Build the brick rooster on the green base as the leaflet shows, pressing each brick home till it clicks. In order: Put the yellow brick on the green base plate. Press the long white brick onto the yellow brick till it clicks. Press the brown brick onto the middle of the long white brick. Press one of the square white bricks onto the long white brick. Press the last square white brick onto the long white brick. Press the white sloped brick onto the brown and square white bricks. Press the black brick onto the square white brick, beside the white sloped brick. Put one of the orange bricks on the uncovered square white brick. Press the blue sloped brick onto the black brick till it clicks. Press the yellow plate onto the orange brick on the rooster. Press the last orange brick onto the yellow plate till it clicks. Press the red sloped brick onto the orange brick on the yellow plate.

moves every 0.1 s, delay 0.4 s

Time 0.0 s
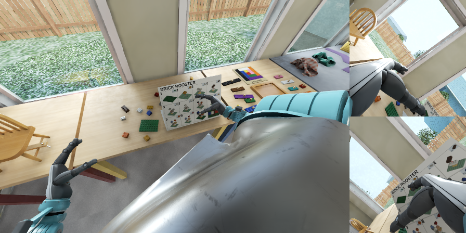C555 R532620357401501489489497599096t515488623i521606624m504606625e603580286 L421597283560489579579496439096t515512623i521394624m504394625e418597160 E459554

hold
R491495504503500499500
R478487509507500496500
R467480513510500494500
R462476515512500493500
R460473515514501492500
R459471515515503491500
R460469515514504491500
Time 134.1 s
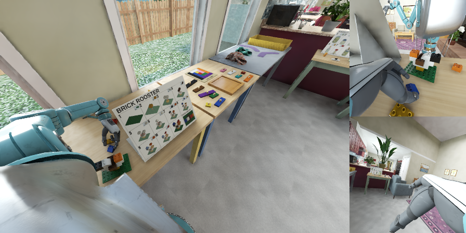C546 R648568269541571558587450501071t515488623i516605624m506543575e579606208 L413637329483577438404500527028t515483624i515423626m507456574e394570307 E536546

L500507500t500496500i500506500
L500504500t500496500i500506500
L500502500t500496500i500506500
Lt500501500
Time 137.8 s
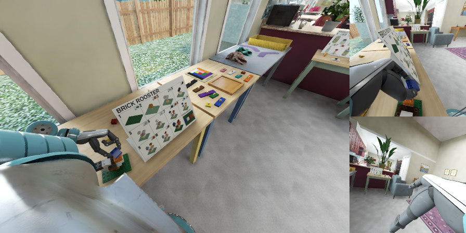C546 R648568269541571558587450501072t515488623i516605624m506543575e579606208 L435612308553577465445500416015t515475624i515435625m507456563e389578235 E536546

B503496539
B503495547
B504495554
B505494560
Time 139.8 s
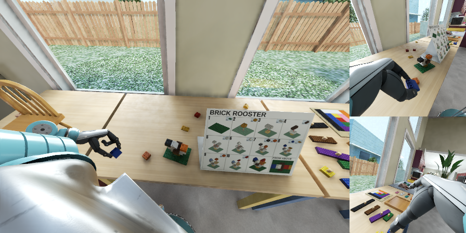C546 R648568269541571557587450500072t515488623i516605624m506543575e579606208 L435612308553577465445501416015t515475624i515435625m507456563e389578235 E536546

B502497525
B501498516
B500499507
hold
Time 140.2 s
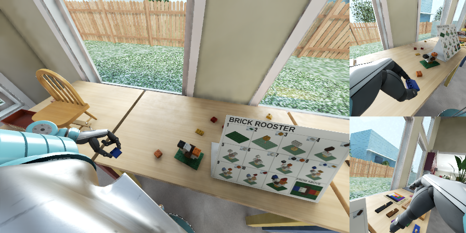C546 R648568269541571557587450500072t515488623i516605624m506543575e579606209 L435612308553577465445501416015t515475624i515435625m507456563e389578234 E536546

hold
hold
hold
R492490503499499501500 L514500503
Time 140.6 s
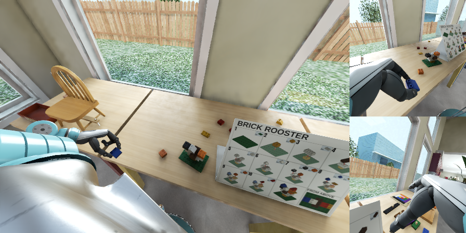C546 R648568269541571558587450500072t515488623i516605624m506543575e579606208 L435612308553577465445500417015t515475624i515435625m507456563e389578235 E536546

R481482506498497501500t500503501i499498501 L528500506
R468486512498495502500t500508501i499492501e507494507 L540500509
R458497515497494503500t500511501i500489501e504498500 L546500510
R454506516496493503500t500512501i500487501e495502502 L549499510
R453510517496492503500t500512500i500487500e495503500 L550499511
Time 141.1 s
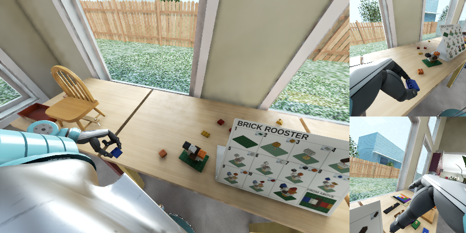C546 R645565270540572557587451502071t515488623i516605624m506543575e580604211 L439612309553577465445500417015t515475624i515435625m507456563e389579237 E536546

R453512517496492504500t500512500i500487500e498502499 L550500511
R454513516496491504500t500511500i500488500e494502503 L550500511
R454512516495491504500t500511500i500495500e495501505 L549499510
R453512517495491504500t500504500i500495500e499499506 L549500510500500500500
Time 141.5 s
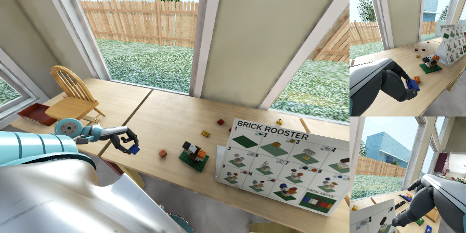C546 R625566277531576557588454514050t515502625i515590625m506543575e580604211 L461612314553577465445500417015t515475624i515435625m507456563e388584248 E536546

R454512517495490504500t500502500e497499509 L550500511e526524540
R455512517495490505500t500502500i500498500e500497510 L549500511e532525538
R454511518495490505500t500503500i500496500m500500499e505494511 L548501511e536523534
R454512517495490505500t500501500i499500500e503494513 L546502510
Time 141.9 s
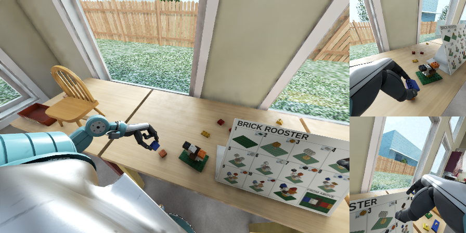C546 R604571284520581555588460527032t515514625i515579625m506543575e578605213 L482612318553577465444500417015t515475624i515435625m507456563e393592265 E536546

R454512518495490505500t500503500i500497500e493497517 L539503508
R454511519495489505500t500501500i500502500 L529505506
R453509519495489504500i500501500 L516509503
R454509519495490504500 L507512502t502480494i503517495m500499500
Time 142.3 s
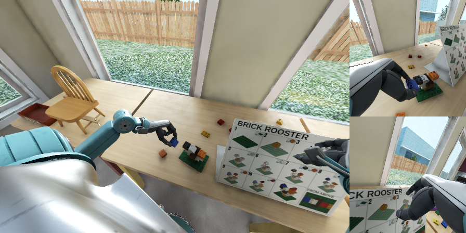C546 R584577291507586551585468542029t515516625i515576625m506543574e578603218 L503613323553577465445500417015t515475624i515435625m507456563e408602280 E536546

R454510519495490504500t500499500 L502511501
R454510519495490505500e481497518 L500508500
R454511519495490505500e493492518 L499504500
R455513519496491504500e503488517 L499502500
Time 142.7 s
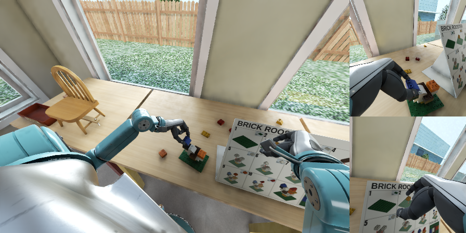C546 R566581298496589545580476555028t515517625i515577625m506543574e570602227 L511615324553577465445500417015t515475624i515435625m507456563e415605283 E536546

R458520518496491504500e507489512 L500501500
R462528516496491504500e507492506
R471537512496492504500e506499498
R479543509496492504500e503507489
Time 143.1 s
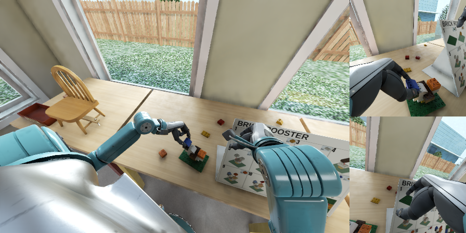C546 R544586307483592536572486568029t515516625i515577625m506543574e566599234 L511618324553577465445500417015t515474624i515434626m507455563e415605282 E536546

R488548506496493504500e502512482
R494548503497494503500e503512479
R499542501498495502500
R500534501499496502500
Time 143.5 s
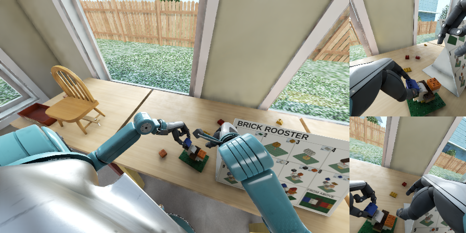C546 R531598311476593528564493576029t515516625i515577625m506543574e568599234 L511619324553577465445500417015t515474624i515434626m507455563e415606282 E536546

R501525501
R501518500500499501500
R501512499
R500509499
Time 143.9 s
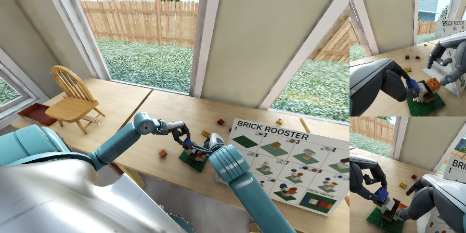C546 R528619313470593522557499582029t515516625i515577625m506543574e569603227 L511619324553577465445500417015t515474624i515434626m507455563e415606282 E536546

R500505500
hold
hold
Rt500503500i500497500
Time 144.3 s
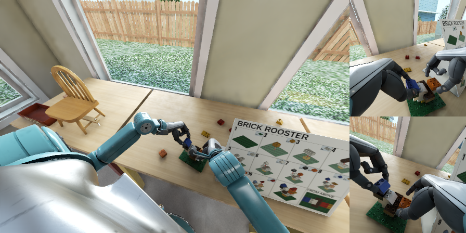C546 R528625313469593521556500583029t515516625i515577625m506543574e569604224 L511619324553577465445500417015t515474624i515434626m507455563e415606282 E536546

Rt500505500i500495500
Rt500505500i500495500
Rt500505500i500495500m500500501
Rt500505500i500495500
Rt500505500i500495500
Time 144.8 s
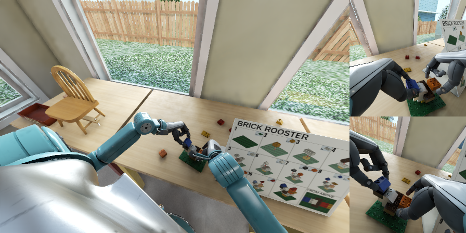C546 R529625313469593521556500583026t515518625i515575625m506543574e569604224 L511619324553577465445500417015t515474624i515434626m507455563e415606282 E536546

Rt500505500i500495500
Rt500501500i500495500
Rt500504499i501496499
Rt501511497i502489497m500500497
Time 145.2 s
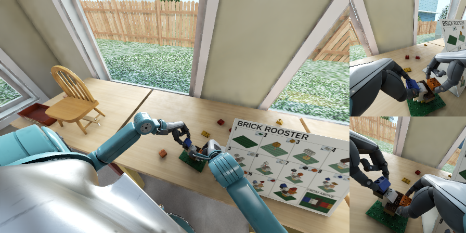C546 R529625313469593521556500583018t515523625i515570625m506543574e569604224 L511619324553577465445500417015t515474624i515434626m507455563e415606282 E536546

Rt501519495i502484495
Rt501519495i502483495m500500497
Rt501519495i502482495m500500497
Rm500500497
Rm500500497
Rm500500497
hold
Ri503482494m500500497
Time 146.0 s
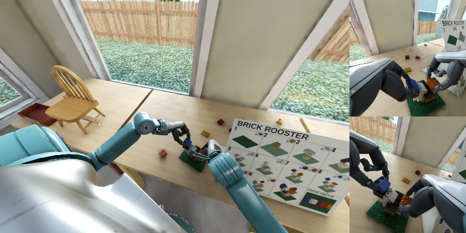C546 R529625313469593522556500583014t515526624i515567625m506543570e569604224 L511619324553577465445500417015t515474624i515434626m507455563e415606282 E536546

hold
Rm500500497 Lt502482495
hold
hold
Rt502519495m500501499 L499501500501499500500
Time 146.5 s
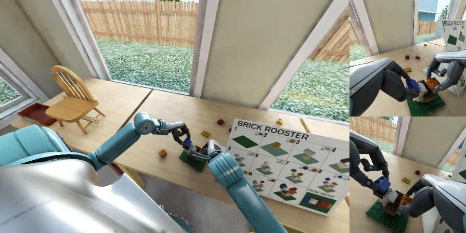C546 R529625313469593522556500583014t515526624i516566625m506544566e569604224 L511619324553577465445500417015t515474624i515434626m507455563e415606282 E536546

L499502499501498499500
L499502499
L500503499
L500503500
L500503500
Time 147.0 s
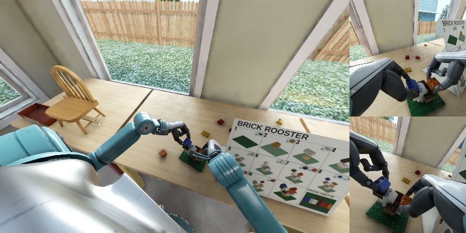C546 R529625313469593521556500583014t515526624i516566625m506544563e569604224 L511619324554577466446501416015t516474624i515434626m507455563e415606281 E536546

L500502500
hold
L500502500
hold
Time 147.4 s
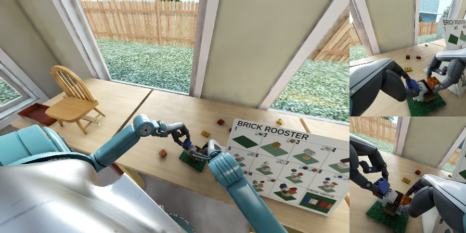C546 R528625313469593521556500583015t515526625i516566625m506544563e569604224 L511620324554577467446501416015t516474624i515434626m507455563e415606280 E536546

hold
hold
Rt503519495m500501499
hold
